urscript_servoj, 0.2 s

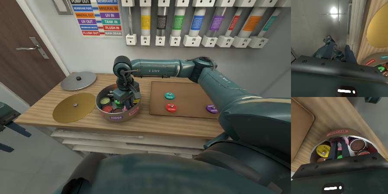R joints 82 33 -81 107 -95 96 50, 423 -104 881, 0 0 -100, -40 92 0, 14. L joints 130 60 -125 120 -73 82 -82, 383 265 949, -1 0 -100, 71 -70 0, 36. Torso joints 320. Base. Head -26 44. Camera 103 -36 1251, 64 -31 -70, -44 -90 0
servoj([1.4271, 0.5841, -1.4186, 1.8727, -1.6628, 1.6748, 0.8662]) # right
rq_move(224) # right
servoj([2.2635, 1.0511, -2.1753, 2.0871, -1.2718, 1.4295, -1.4388]) # left
rq_move(172) # left
set_torso([0.320])
set_base([0.000, 0.000, 0.0000])
set_head([-0.4551, 0.7721])

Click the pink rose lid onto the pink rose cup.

servoj([1.4002, 0.5843, -1.4368, 1.8640, -1.6928, 1.6484, 0.8574]) # right
rq_move(237) # right
servoj([2.2592, 1.0459, -2.1757, 2.0797, -1.2706, 1.4278, -1.4422]) # left
set_base([0.000, 0.000, -0.0001])
